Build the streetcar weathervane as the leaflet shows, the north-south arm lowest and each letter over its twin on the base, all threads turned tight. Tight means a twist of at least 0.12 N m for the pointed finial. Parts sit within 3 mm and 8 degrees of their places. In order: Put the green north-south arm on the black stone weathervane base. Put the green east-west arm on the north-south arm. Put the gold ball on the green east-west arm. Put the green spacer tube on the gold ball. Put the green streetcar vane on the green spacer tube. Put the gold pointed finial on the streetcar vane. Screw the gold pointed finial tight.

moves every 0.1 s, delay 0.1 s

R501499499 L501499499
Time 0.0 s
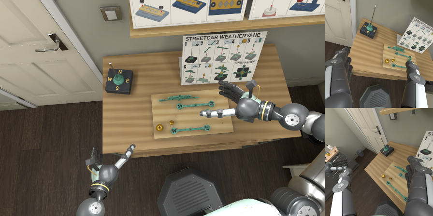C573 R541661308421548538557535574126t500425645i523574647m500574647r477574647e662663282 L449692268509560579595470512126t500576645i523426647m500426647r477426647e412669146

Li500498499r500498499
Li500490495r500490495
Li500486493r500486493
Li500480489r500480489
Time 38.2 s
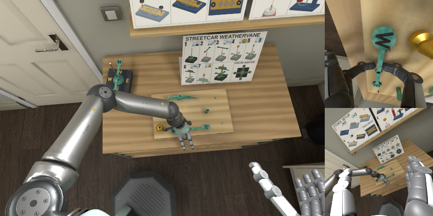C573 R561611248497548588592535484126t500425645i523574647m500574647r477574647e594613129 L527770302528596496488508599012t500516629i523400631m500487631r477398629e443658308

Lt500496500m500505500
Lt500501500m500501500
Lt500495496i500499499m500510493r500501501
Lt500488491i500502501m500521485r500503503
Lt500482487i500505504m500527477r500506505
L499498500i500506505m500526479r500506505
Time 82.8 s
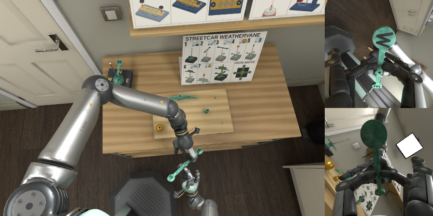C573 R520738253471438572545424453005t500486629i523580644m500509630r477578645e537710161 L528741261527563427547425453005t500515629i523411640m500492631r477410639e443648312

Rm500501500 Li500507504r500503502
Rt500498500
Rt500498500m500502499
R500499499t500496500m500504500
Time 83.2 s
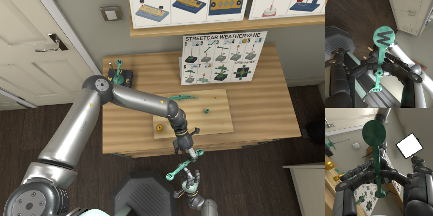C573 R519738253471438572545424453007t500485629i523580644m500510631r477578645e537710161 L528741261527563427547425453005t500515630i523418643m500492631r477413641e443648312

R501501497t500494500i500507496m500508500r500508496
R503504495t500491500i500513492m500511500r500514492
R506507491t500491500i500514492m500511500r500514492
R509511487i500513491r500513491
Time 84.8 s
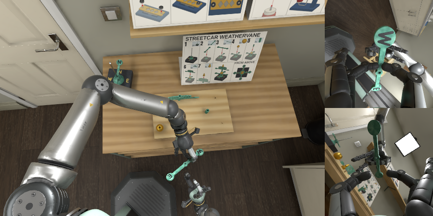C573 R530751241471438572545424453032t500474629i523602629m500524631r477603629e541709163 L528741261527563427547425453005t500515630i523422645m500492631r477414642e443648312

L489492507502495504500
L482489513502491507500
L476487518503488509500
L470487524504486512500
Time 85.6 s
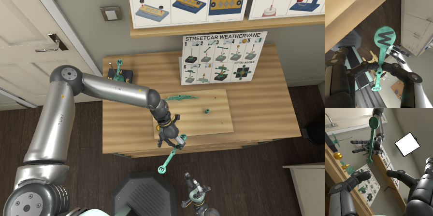C573 R529751241471438572545424453032t500474629i523602629m500524631r477603629e541709163 L509734277531576443577445467005t500515630i523422645m500492631r477414642e421638316

L466506528505483515500
L466511527505482516500
L467515527505483515500
L467519527505483515500
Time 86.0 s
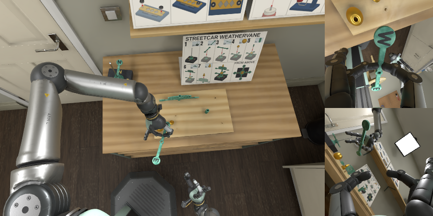C573 R529751241471438572545424453032t500474629i523602629m500524631r477603629e541709162 L494737290525586456593466487005t500515630i523422645m500492631r477414642e411634315

L468522526504483515500
L470525524504484514500
L471528524505485514500
L473529523505486514500
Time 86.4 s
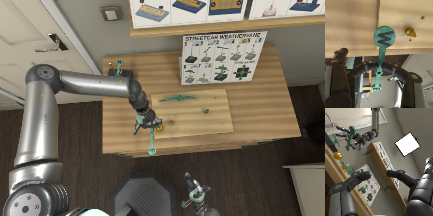C573 R529751241471438572545424453032t500474629i523602629m500524631r477603629e541709162 L479747303515593468599487511005t500515630i523422645m500492631r477414642e407635315

L473531521504486513500e513508501
L477529519504488511500e512510500
L481525515503490509500e512512500
L485519511502492507500t500484487m500521486
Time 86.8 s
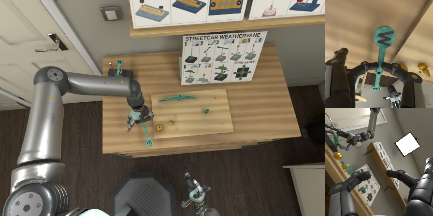C573 R529751241471438573544424453032t500474629i523602629m500524631r477603629e541709163 L468761313503597476595504530005t500515630i523422645m500492631r477414642e411640315

L489514508502494505500
L492510505502496504500
L495506502502498503500
L498503501
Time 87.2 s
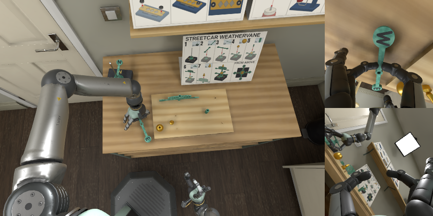C573 R529751241471438572545424453032t500474629i523602629m500524631r477603629e541709162 L462768317497598478591511539005t500514630i523422645m500492632r477414642e414643315

hold
hold
L500498499500499500500
hold
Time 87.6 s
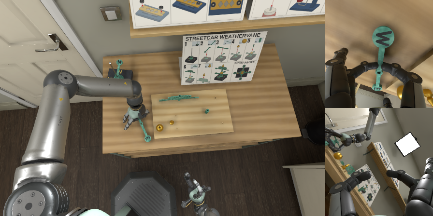C573 R529751241471438572545424453032t500474629i523602629m500524631r477603629e541709162 L462769318496598479591512540005t500514629i523422645m500492632r477414642e415644315

hold
hold
L500500499
L500502499
L500502498
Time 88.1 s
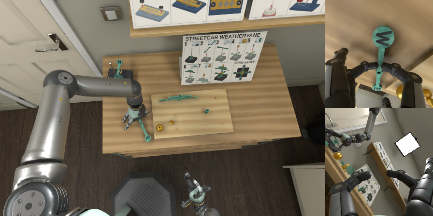C573 R529751241471438572545424453032t500474629i523602629m500524631r477603629e541709162 L462769318496598479590512541005t500514629i523422645m500492632r477414642e415644315

L499502498
L499502499
L500502499
L500502499
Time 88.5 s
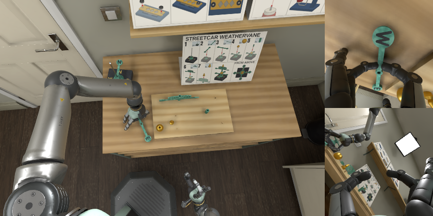C573 R529751241471438572545424453032t500474629i523602629m500524631r477603629e541709162 L462771318496598479590512541005t500514629i523422645m500492632r477414642e415645314

L500502499
L500502499
L500498499
Li500501500m500522483
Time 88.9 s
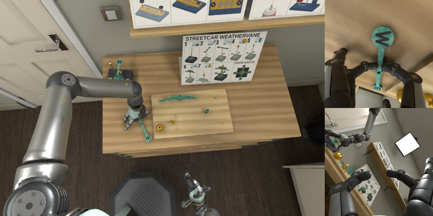C573 R529751241471438572545424453032t500474629i523602629m500524631r477603629e541709162 L462772318496598479590513541005t500514629i523421645m500492632r477414642e416646314

hold
hold
hold
hold
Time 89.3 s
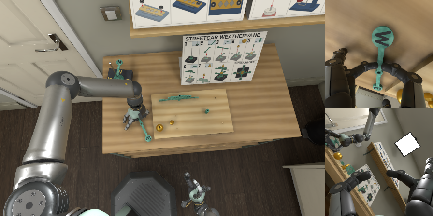C573 R529751241471438572545424453032t500474629i523602629m500524631r477603629e541709162 L462771318496598479590512541005t500514629i523421645m500492632r477414642e416646314

L500499498t500492495m500512493
L500499497t500499500m500501500
L500499498t500501500m500499500
L500499500
Lt500502500m500498500
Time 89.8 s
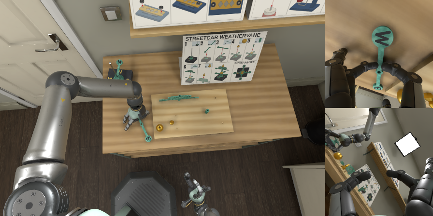C573 R529751241471438572545424453032t500474629i523602629m500524631r477603629e541709162 L462771318496598479590512541005t500514629i523421645m500491632r477414642e416646314

L500499499m500498500
L500499498499500498500t500505500i500499499m500495500r500499499
L499499499497499496500t500507500i500490495m500491499r500492494
L499500499496499495500t500508500i500482489m500490499r500491494
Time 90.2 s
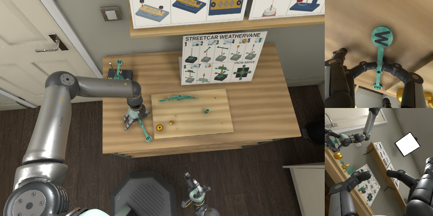C573 R529751241471438572545424453032t500474629i523602629m500524631r477603629e541709162 L462771318497598479591512541009t500516629i523421644m500489632r477414642e415646314

L499500499496499495500t500505500i500481488m500493499r500489492
L500500498497499497500t500501500i500484488r500490492
L501501498498499498500i500491493r500494495
Lr500496497
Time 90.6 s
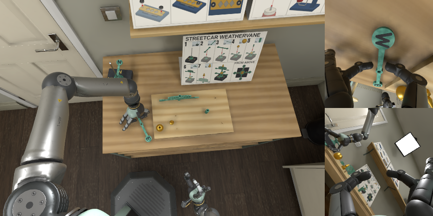C573 R529751241471438572545424453032t500474629i523602629m500524631r477603629e541709162 L462772318503596473590509542024t500522629i523401632m500480631r477403634e413646314

L500499499499500499500r500496496
Lr500497497
Lr500497497
hold
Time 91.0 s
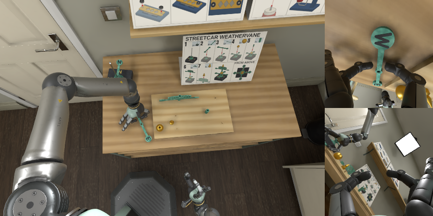C573 R529751241471438572545424453032t500474629i523602629m500524631r477603629e541709162 L462772318505596471590508542024t500522629i523398629m500480631r477399631e413647314

L500500498501499500500
L500501497
L500501498500499500500
L500501499
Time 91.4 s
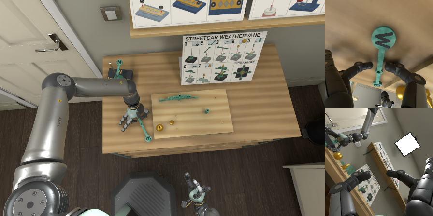C573 R529751241471438572545424453032t500474629i523602629m500524631r477603629e541709162 L462773317505596472590508543024t500522629i523398629m500480631r477398629e412647314

L500502499
L500502498
L500499499
L499498498t500501501
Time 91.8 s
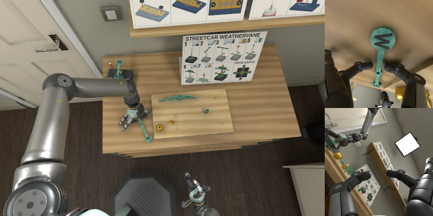C573 R529751241471438572545424453032t500474629i523602629m500524631r477603629e541709162 L462773317505596472590508543023t500521628i523398629m500480631r477398629e412648314

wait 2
L500499499
hold
Lt500498500m500502500
Lt500495500m500506500
hold
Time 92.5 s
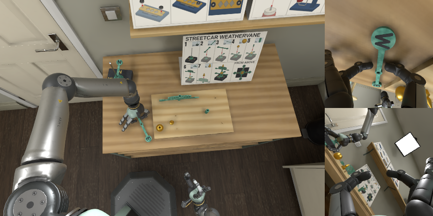C573 R529751241471438572545424453032t500474629i523602629m500524631r477603629e541709162 L462773317505596472590508543023t500521629i523398629m500481631r477398629e412647314

Lt500496500m500506500
Lt500497500m500506500
Lt500497500m500506500
Lt500497500m500506500
